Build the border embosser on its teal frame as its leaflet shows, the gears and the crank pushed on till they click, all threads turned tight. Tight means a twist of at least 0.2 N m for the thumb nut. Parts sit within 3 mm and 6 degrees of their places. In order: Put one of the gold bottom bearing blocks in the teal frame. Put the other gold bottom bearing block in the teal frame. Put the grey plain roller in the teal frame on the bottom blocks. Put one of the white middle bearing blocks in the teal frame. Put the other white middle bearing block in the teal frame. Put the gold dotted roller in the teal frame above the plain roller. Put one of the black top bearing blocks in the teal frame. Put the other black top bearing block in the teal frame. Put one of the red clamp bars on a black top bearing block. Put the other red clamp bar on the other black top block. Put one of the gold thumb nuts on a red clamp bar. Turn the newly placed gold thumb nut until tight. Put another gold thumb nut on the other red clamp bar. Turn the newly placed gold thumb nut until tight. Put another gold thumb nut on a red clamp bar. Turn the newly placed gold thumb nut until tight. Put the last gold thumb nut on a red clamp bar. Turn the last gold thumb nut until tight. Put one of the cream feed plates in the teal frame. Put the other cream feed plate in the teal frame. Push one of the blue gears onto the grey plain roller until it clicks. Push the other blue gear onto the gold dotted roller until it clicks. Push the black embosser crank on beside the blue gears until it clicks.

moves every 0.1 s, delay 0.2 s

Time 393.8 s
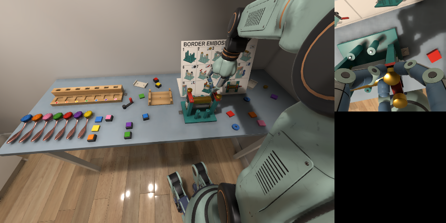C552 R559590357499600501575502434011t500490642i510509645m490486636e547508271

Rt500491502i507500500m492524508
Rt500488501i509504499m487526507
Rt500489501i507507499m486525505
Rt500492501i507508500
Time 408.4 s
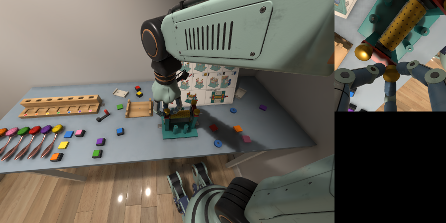C552 R500586319502600500526500404019t500484646i516510646m485509647e554504254

R499502499498488499500
R499502499499491499500
R499501499499493500500
hold
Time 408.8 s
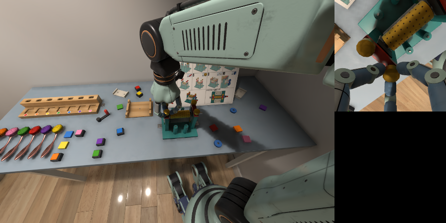C552 R499587318503600499542498409019t500484646i516510646m485509647e553504255

hold
hold
R500501500
R500502500500500501500
hold
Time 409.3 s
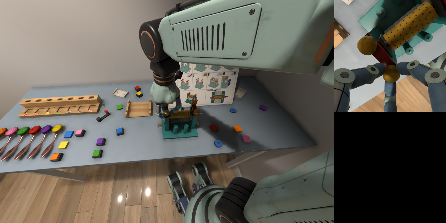C552 R499587318502600498545497411019t500484646i516510646m485509647e553504255

R501501500501500501500
R500502500
hold
hold
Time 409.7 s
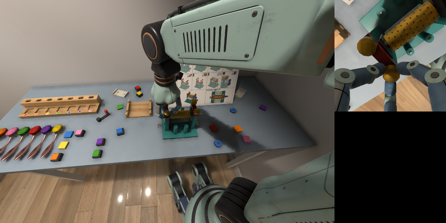C552 R499588318501600499545498411019t500484646i516510646m485509647e553504254

R500500500500524500500
R500500500501549500500
R500500500501558500500
R500500500500559500500
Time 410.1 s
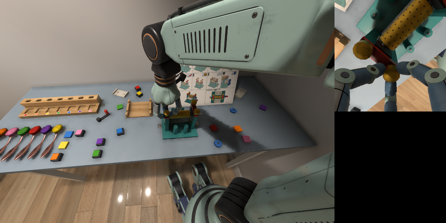C552 R499588318501600499499499400019t500483646i517509647m486509647e554504254

R500500500500559499500
R499500500500559499500i481492490m516492491
R499500499501558499500
R499500499501559499500
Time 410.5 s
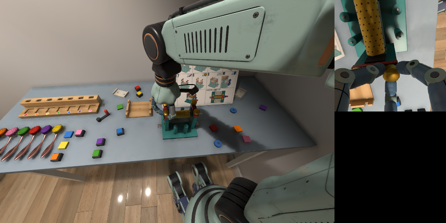C552 R499588319501600499422500437019t500483646i517508647m486509647e553504254

R499500499501560500500
R499500500500559500500
R499500500500558500500
R498500500501560499500i481494490
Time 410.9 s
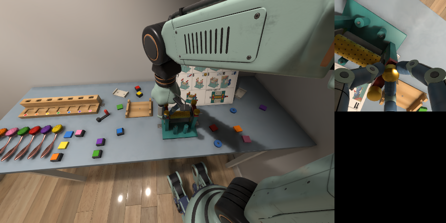C552 R499588319501600499400501510019t500482646i517508646m486508647e553504254

R498500500501560499500
R498500500501559500500
R498500500501559500500
R498500500501560500500
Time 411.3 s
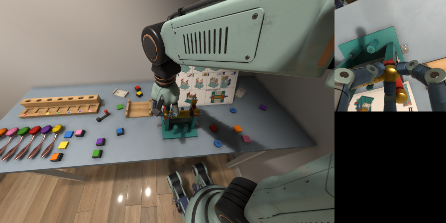C552 R499588318501600499445501583019t500482646i516509646m485508647e554504254

R498500501501559500500
R498500501501560500500
R499500501501559500500
R499500501501558500500
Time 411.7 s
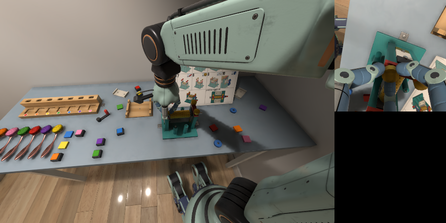C552 R499588318502600499541500591019t500483646i515510646m484508647e553504254

R499500501501560500500
R499500501501559500500i483491491
R499500501501559500500
R500500501501559499500
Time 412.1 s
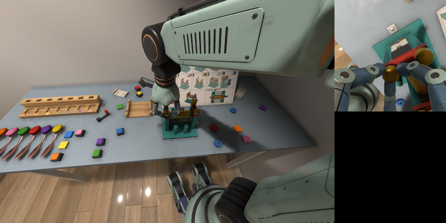C552 R499588318501600499597499526019t500484646i515510646m484509647e553504254

R500500501501560499500
R500500501501555500500m518491491
R500500501500535500500
hold
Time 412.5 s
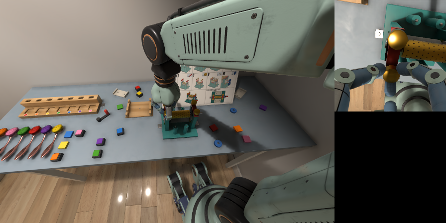C552 R499588318500600499585499447019t500484646i516510646m485509647e554504254

R500500500500502500500
R500500500
hold
Rt500508496i487493493m514493493
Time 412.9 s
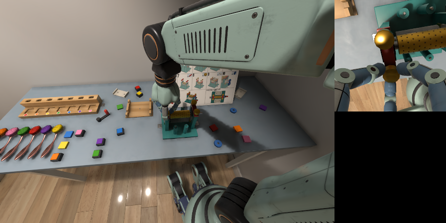C552 R499588318500600498582499443019t500484646i516510646m485509647e553504254

Rt500503499i495498498m505498498
Rt500499500i501500500m499500500
Rt500497500i503501500m497502500
Rt500495500i504502500m496502500
Rt500493500i505503500m494503499
Rt500495500i503501500m496502499
hold
R500500500500496500500
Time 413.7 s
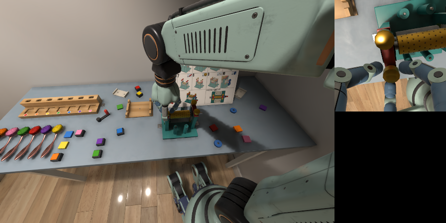C552 R499588318500600498582499443033t500476646i521513647m479512646e553504254

R500500500500475500500m501500500
R500500500500453500500m501500500
R500500500499443500500
R500500500499442501500
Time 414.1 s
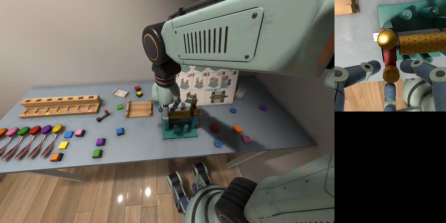C552 R499588318501600499597499476033t500476646i522512647m479512646e553504254

R500500500499441501500
R500500500500440501500
R500500500499440501500
R500500500499441500500
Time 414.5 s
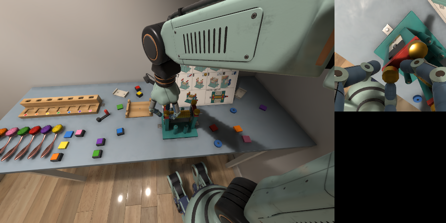C552 R499588318501600499580500560033t500476646i522512647m479512646e554504254

R500500500499442500500
R500500500499442501500
R500500500499441501500
R500500500499441501500
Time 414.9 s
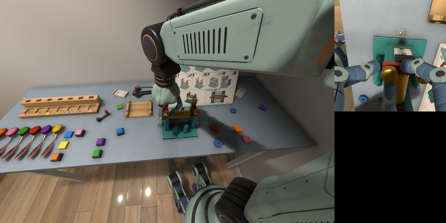C552 R499588318501600499515501599033t500476646i522512647m479512646e553504254

R500500500499441501500
R500500500500440501500
R500500500500440500500
R500500500499441500500
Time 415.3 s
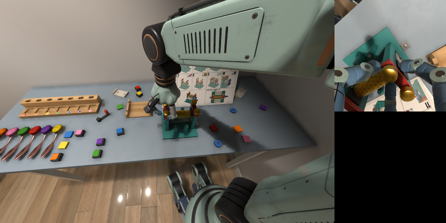C552 R499588318500600499424501566033t500476646i522512647m479512646e554504254

R500501500499441500500
R500501500499441501500
R500500500499440501500
R500500500500442501500
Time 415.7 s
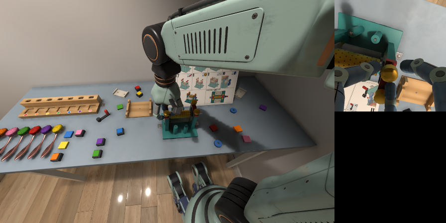C552 R499588318501600499400501493033t500476646i522512647m479512646e554504254

R500500500500440500500
R500500500500441500500
R500500500499442501500
R500500500499441501500
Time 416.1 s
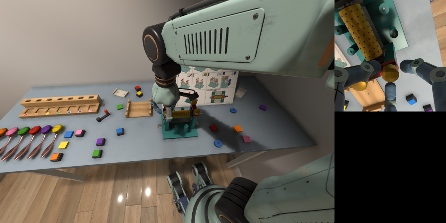C552 R499588318501600499452500412033t500476646i522512647m479512646e554504254

R500500500500441500500
R500500500500446500500t500504500i496498500m503498500
R500500500499465500500
Ri496498500m503498500
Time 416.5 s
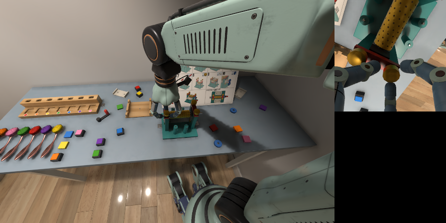C552 R499588318501600499536499407032t500476646i521512647m479512646e553504254

Rt500504500i496498500m503498500
Rt500504501i495497500m503498501
R500500500500500501500i500500499m503498501
Ri500500499m504497500
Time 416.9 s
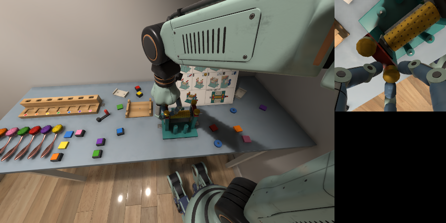C552 R499588318501600498545498411023t500481646i518510647m483510647e553504255

Rt500504498i492496497m506497497
Rt500508496i487492494m510494494
R500500500t500509495i485492493m511494493
R500500500500504500500i487492494
R500499500501525499500
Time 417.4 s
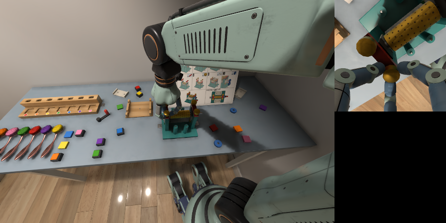C552 R499588318500600498546498411020t500483646i517510647m484509647e553504254

R500499500501547499500
R500499500501556500500i486493493m511494494
R500499500501559500500t500510495i484492492m512493493
R499499500500559499500t500511494i482492491m514492492
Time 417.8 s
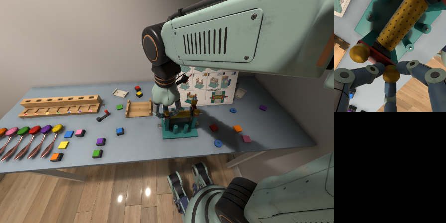C552 R499588318501600499489499401020t500483646i517509647m485509646e554504254

R499499500500559499500t500512494i482491491m514491492
R499499500501558500500i482492491
R499499500501560500500
R499499500501560500500
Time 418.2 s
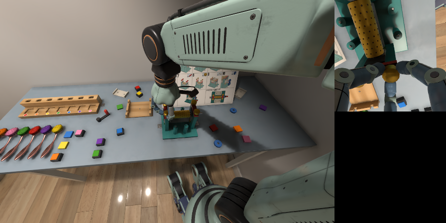C552 R499589318501600499423500436019t500483646i517508647m486508646e553504254

R499499500501560499500
R499499500501559499500
R499499500500560500500
R499499500501559500500
